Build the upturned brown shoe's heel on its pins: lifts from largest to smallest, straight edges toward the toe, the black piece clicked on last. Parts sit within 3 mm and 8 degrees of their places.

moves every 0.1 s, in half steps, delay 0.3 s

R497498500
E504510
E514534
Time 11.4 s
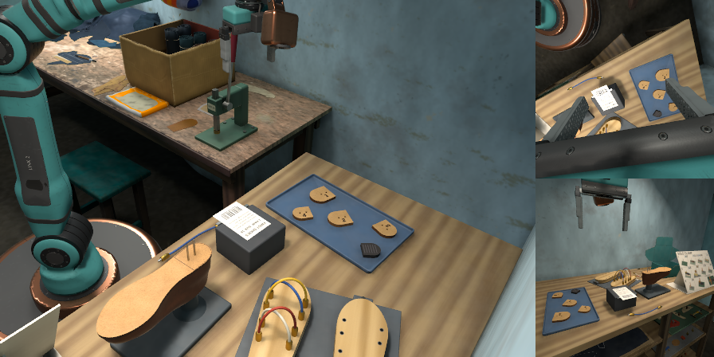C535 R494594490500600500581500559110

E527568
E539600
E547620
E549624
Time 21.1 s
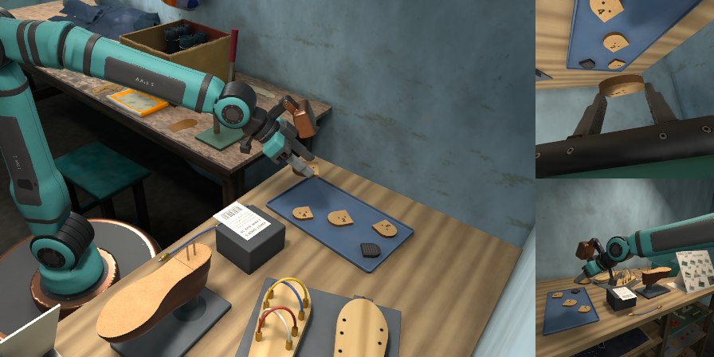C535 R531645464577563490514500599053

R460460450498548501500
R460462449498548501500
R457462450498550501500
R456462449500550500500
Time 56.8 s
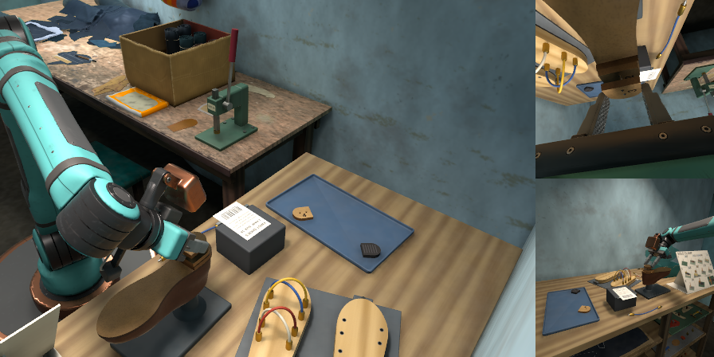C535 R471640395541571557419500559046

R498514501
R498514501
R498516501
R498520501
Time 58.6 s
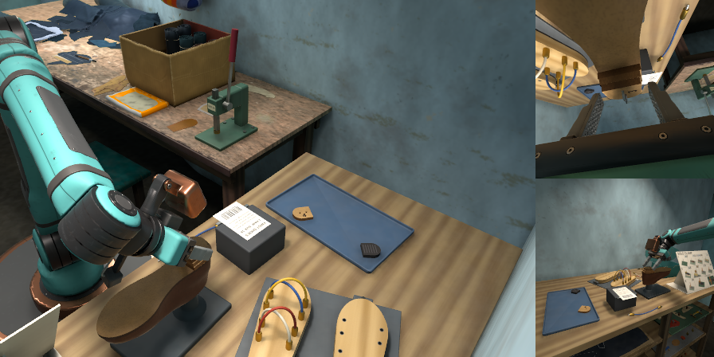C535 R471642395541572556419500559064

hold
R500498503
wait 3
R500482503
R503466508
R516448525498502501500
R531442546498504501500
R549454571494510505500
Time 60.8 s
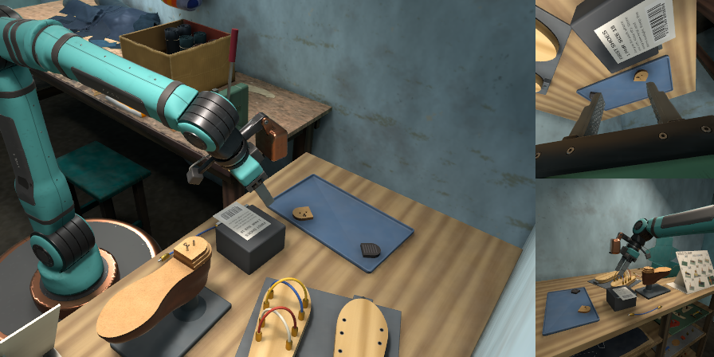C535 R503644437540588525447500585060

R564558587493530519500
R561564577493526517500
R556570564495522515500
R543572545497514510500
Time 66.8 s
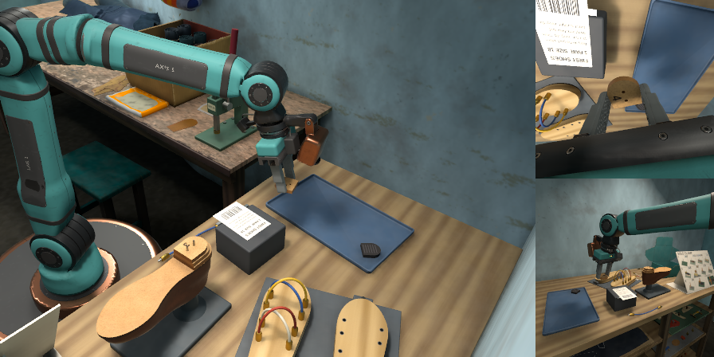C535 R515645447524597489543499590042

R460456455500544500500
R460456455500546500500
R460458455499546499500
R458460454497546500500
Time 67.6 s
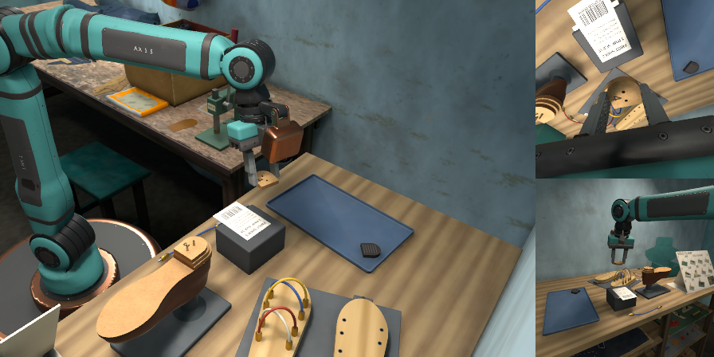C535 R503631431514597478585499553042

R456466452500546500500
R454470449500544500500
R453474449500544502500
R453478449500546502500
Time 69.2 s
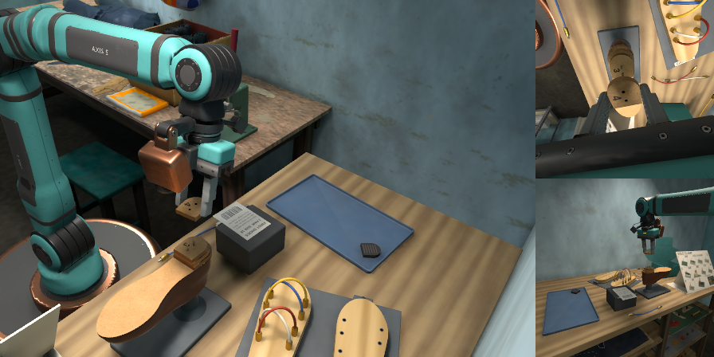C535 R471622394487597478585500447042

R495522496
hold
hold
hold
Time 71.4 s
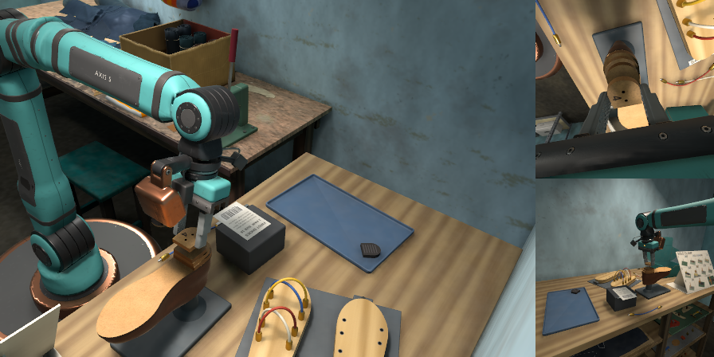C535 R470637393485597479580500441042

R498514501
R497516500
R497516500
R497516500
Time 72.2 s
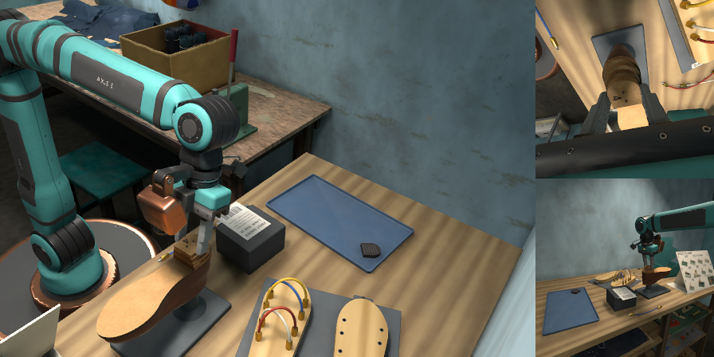C535 R470642393485597479580500441042

R498498501
hold
hold
hold
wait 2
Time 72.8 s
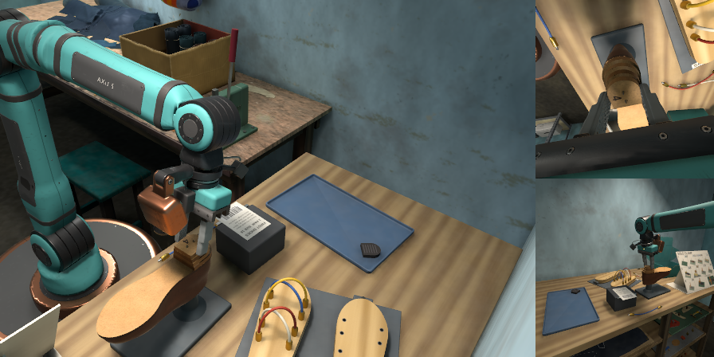C535 R470642393484596479580500441042

R498498501500500500518
hold
hold
hold
hold
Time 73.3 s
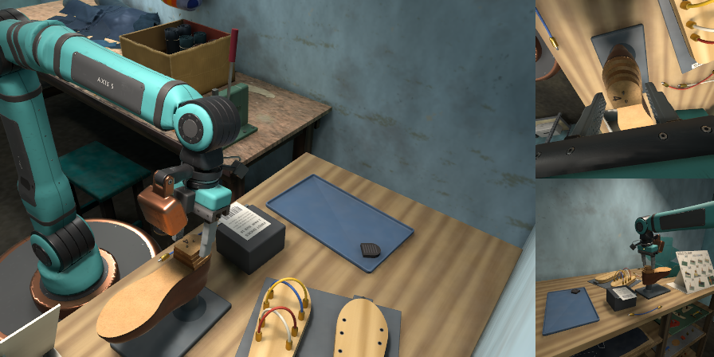C535 R470642393485596479580500441060

hold
R500482503
R506466505
R530452517
R555450531498498501500
R584464543494492505500
R600484551489486508500
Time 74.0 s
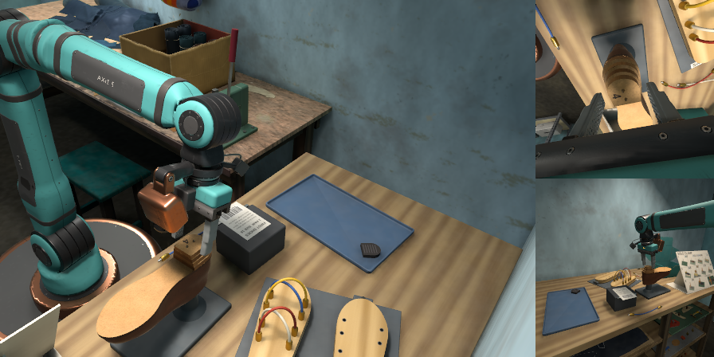C535 R471639393485596479580500441060

R610504554485480510500
R610516556482478510500
R610520554480476510500
R610524554478476510494
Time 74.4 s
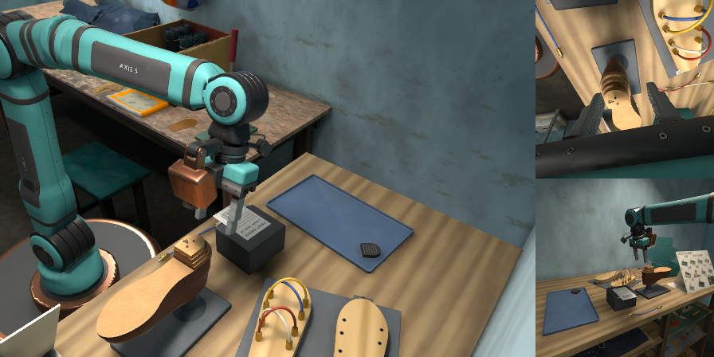C535 R483633400483595475583500444060

R610526552478476510500
R611528553478476509500
R609530552479476507500
R608532554479476506500
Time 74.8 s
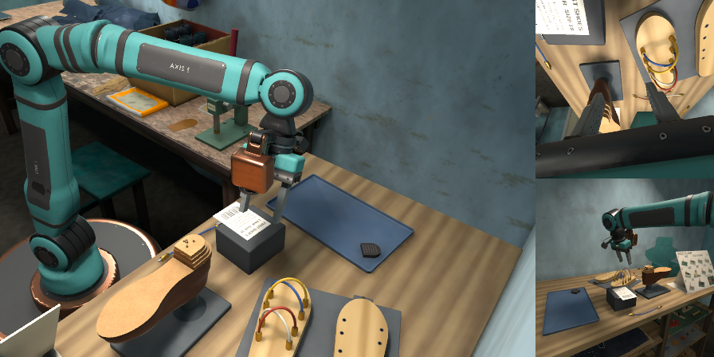C535 R504636409481590461590500456054

R606538553479476506500
R607540552477476505500
R608542551476476505500
R609544550476476504500
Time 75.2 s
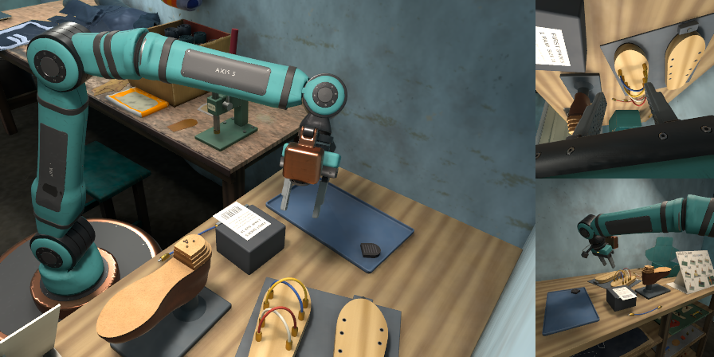C535 R523642419483583447595500469054

R608546548476476501500
R607548545476476500500
R598558538480478501500
R587568530484482499500
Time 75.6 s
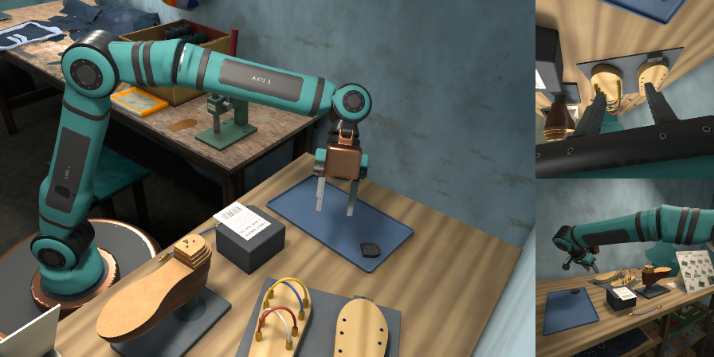C535 R543650428488574434599501484054

R563572516488488499500
R540568505
R520552496498496500500
R508536494500498500500
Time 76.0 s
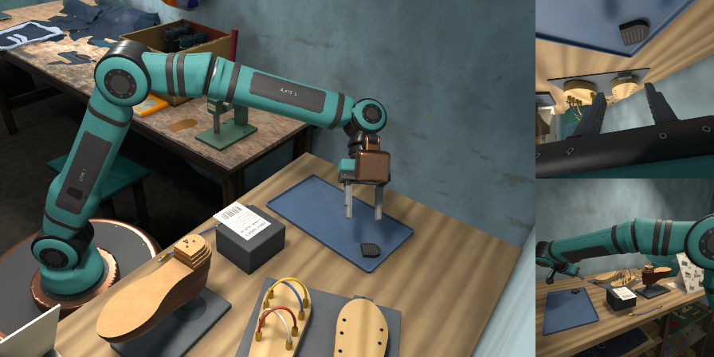C535 R561660435497565424600500497054

R500518496
hold
hold
hold
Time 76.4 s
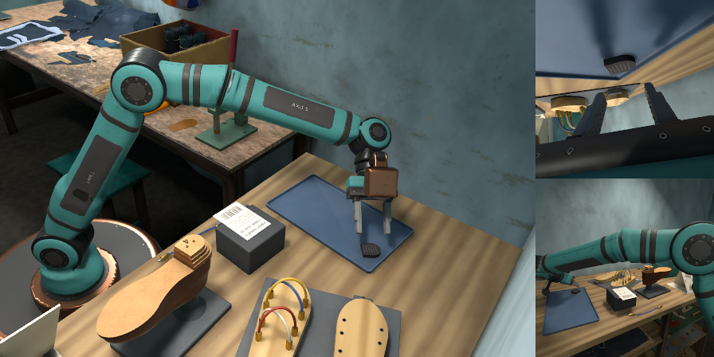C535 R567671435500562422600500500054

R498506490
R498516482
R498526480
R498530486
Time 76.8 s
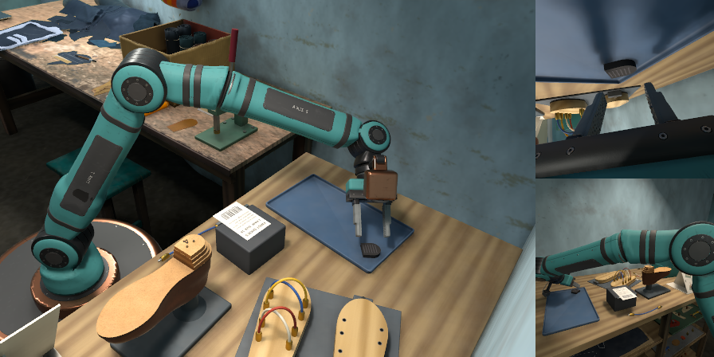C535 R567672435500562422600500500054

R498528494
R498524498
R496518500
R496512502
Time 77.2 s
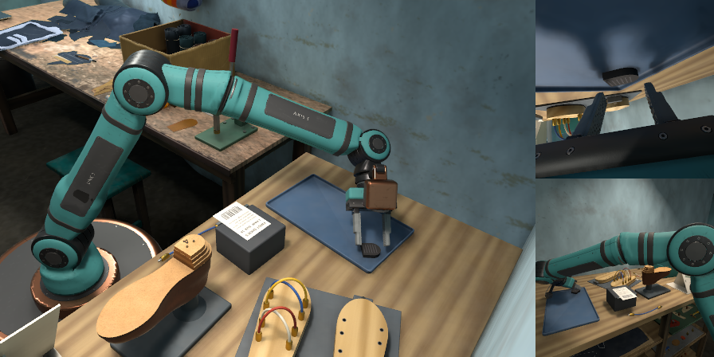C535 R567677432500562422600500500054

hold
hold
hold
R498496500500500500460
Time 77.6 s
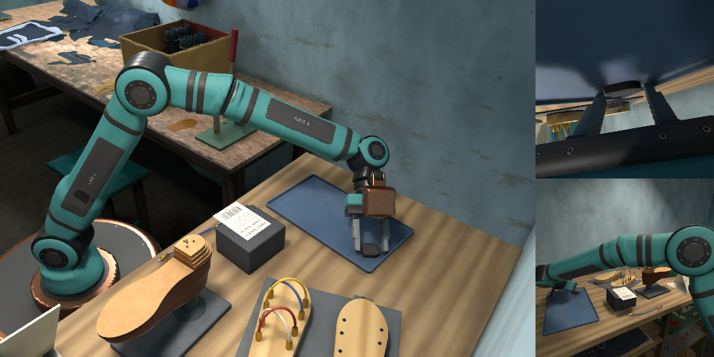C535 R567681431500562422600500500054

R498496500500500500460
R498498500500500500460
R498498500500500500490
R498498500500500500490
R498498500500500500490
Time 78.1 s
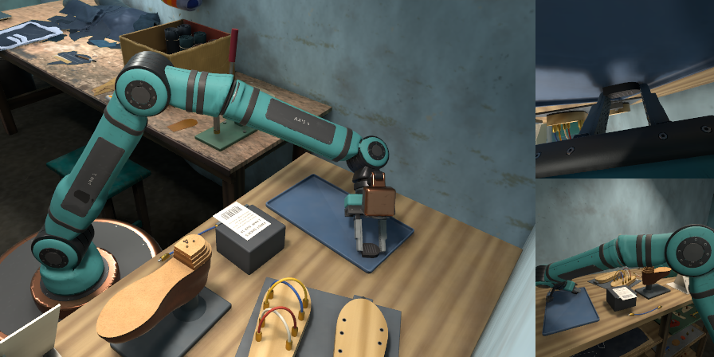C535 R567681432500562422600500500042

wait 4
R496480500
R492460498
R480428492
R462408486500496498500
R442398478500488498500
R424400470500478500500
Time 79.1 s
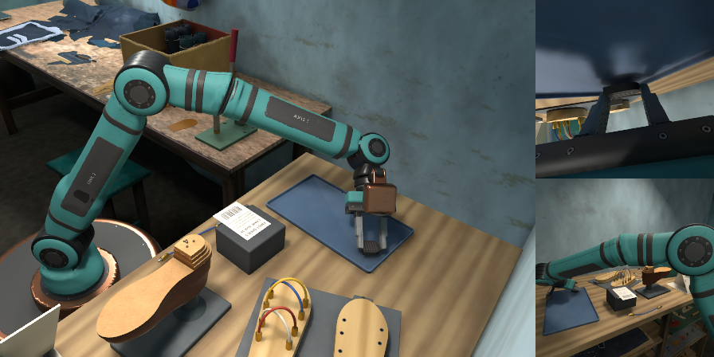C535 R567677431500562422600500500042

R409410464500472500500
R400422460500468500500
R394430458500466500500
R389436458500464500500
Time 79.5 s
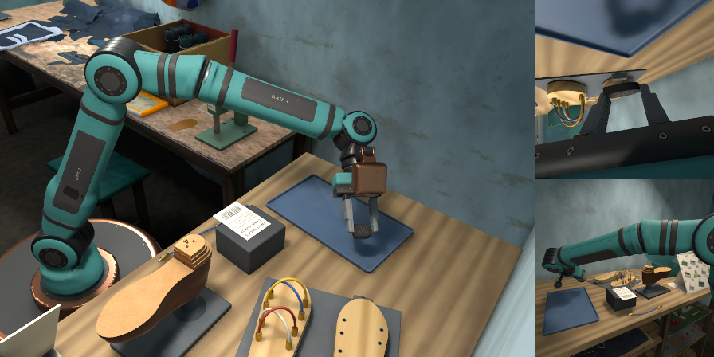C535 R557661427507562422600500508042

R388438458500464500500
R389438457501466498500
R389438459501466498500
R390436458500466500500
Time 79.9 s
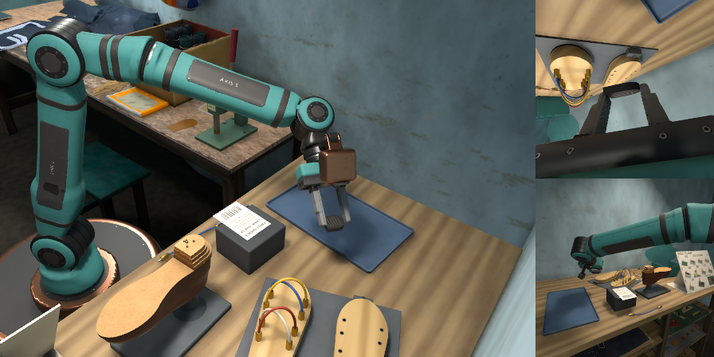C535 R538649420523562425596500529042

R389434460500466500500
R390434460500466500500
R387442459500466500500
R385452457500466500500
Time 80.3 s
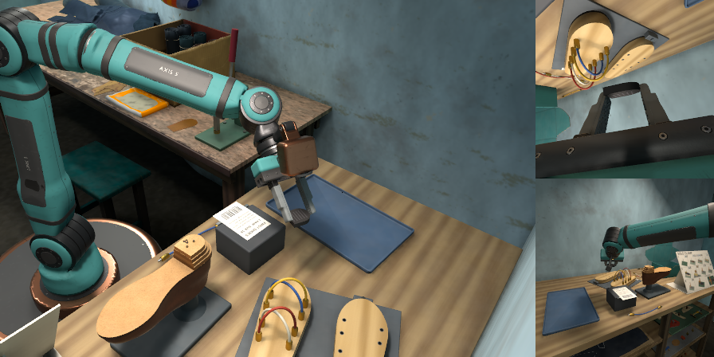C535 R519638412538562432587500549042

R382464454500466500500
R381472452498466499500
R382486451499468499500
R386498451499472499500
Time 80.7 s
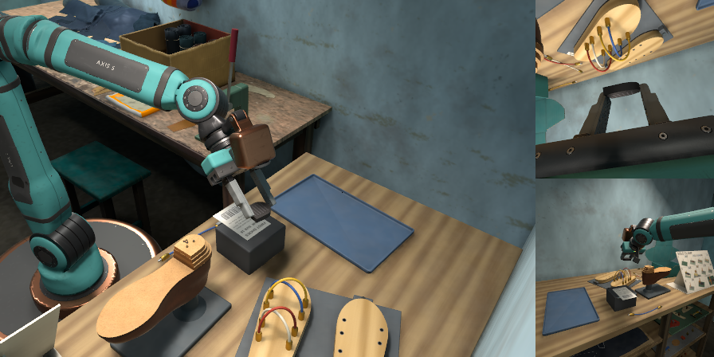C535 R500629404552563442575500566042

R403516460498482501500
R427532469498490501500
R457540483
R477536492
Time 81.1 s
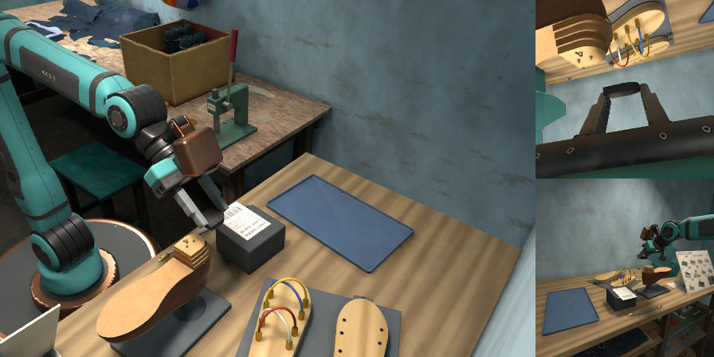C535 R479627396562562452561499579042

R492522499
hold
hold
hold
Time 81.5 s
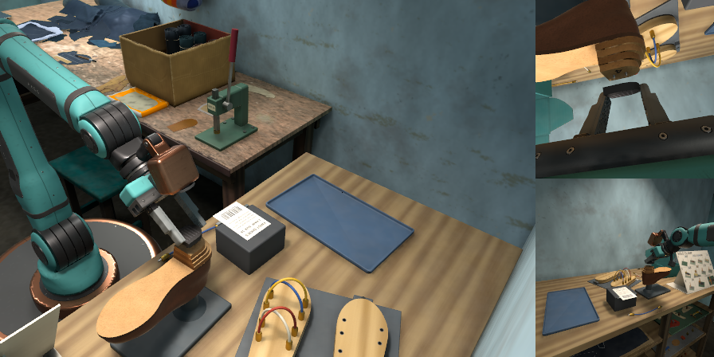C535 R472634392563562454559500581042

hold
hold
R500498503
hold
R500500503
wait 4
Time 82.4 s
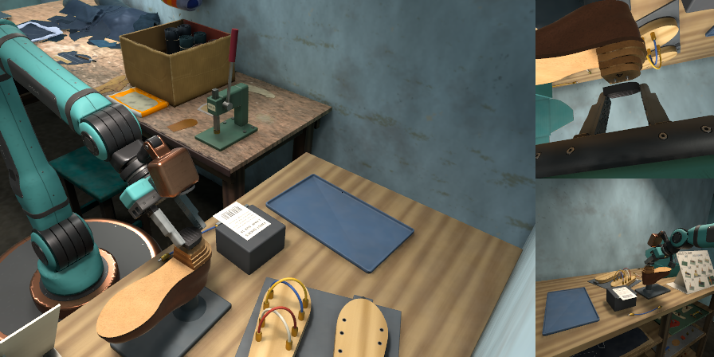C535 R472635392563562454559500581042

R498502501
R498506501
R498510501
R498512501
R498512501
R498512501
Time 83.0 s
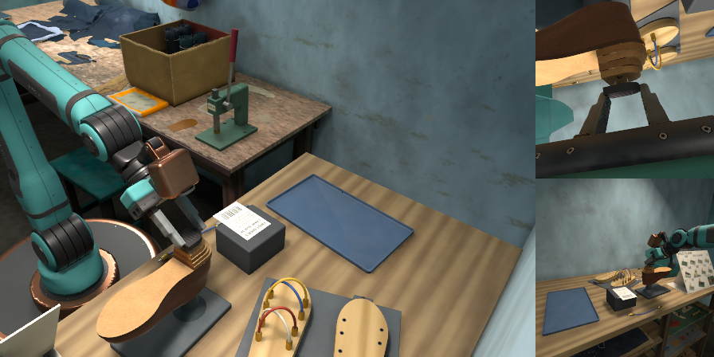C535 R472636392563562454559500581042

R500510503
R500514503
R498516501
R498522501
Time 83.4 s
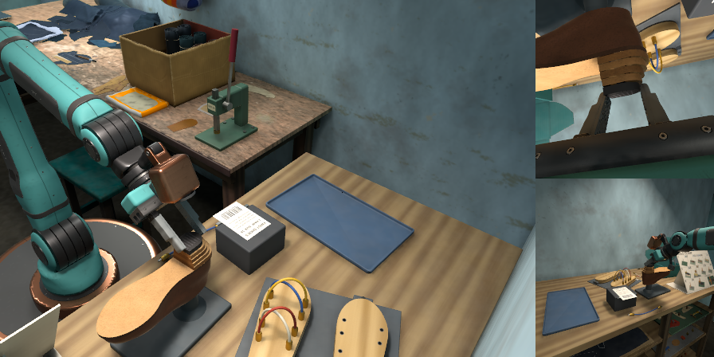C535 R472638392563562454559500581042

R498526501
R498532501
R498536501
R500500500500500500500
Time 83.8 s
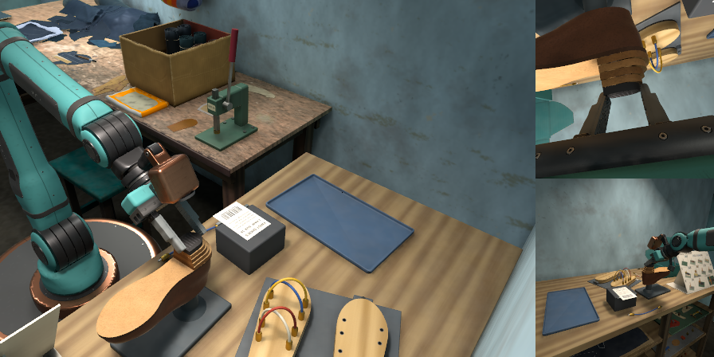C535 R472638392564561453559500581042

R498500501504500505500
hold
hold
hold
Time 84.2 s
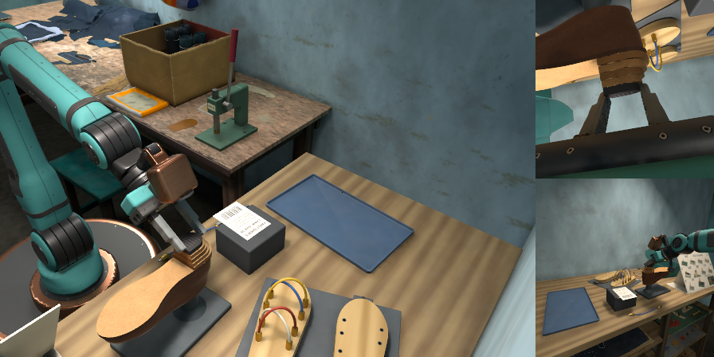C535 R472638392565559452559500581042

hold
R498498501502500503500
R498496501
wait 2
R498496501501500502517
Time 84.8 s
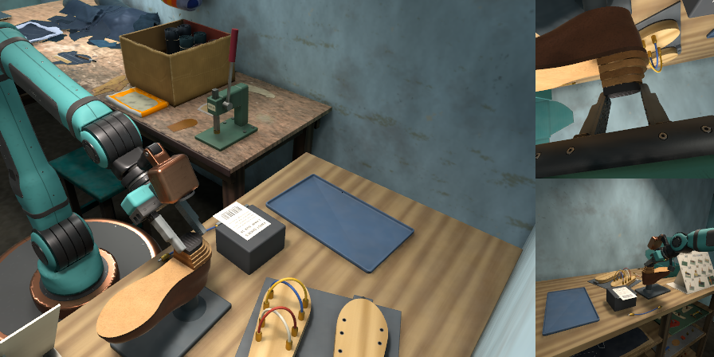C535 R472638392564561453559500581042

hold
hold
hold
hold
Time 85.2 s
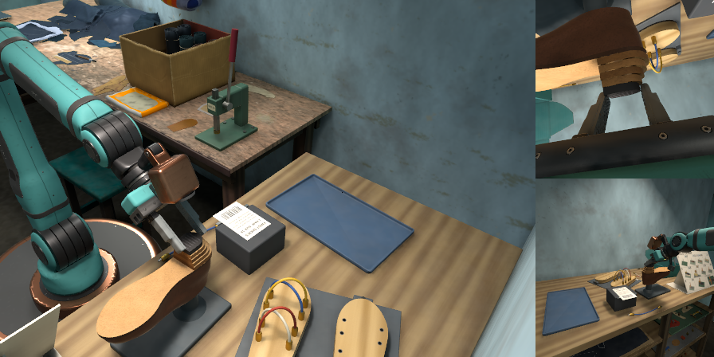C535 R472638392564562453559500581055

hold
R497484502500500500540
R494468505500500500540
R487446509500500500540
R477432517500500500527
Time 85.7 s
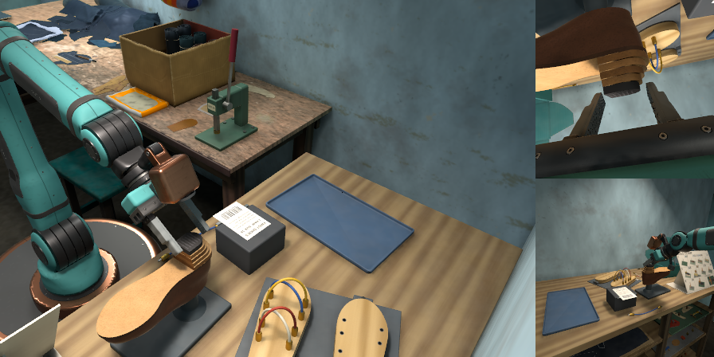C535 R472638392563562454559500581059

R466424525
R459422532
R459432532
R463444527
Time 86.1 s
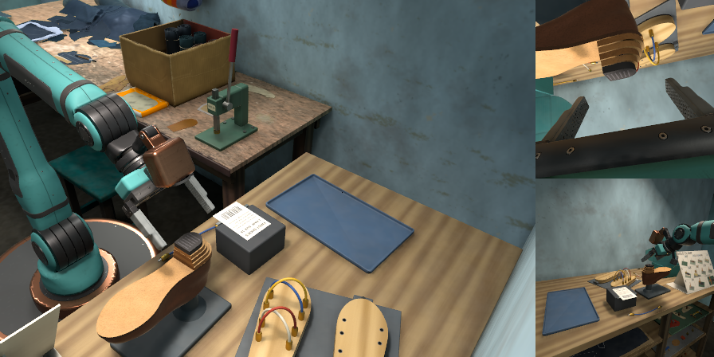C535 R469629394563563454559500581109

R471462521
R479474515
hold
R494492505
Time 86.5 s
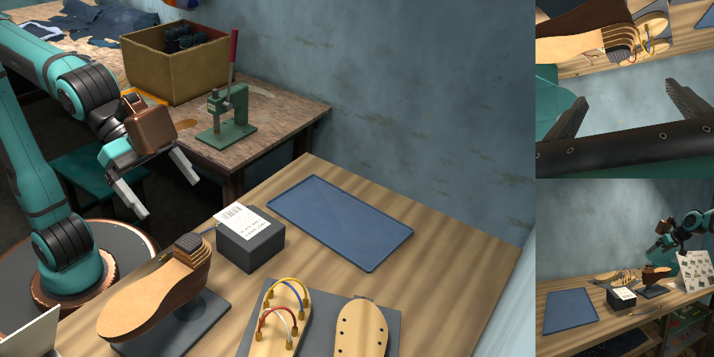C535 R463618399563562454559500581109

hold
hold
hold
hold
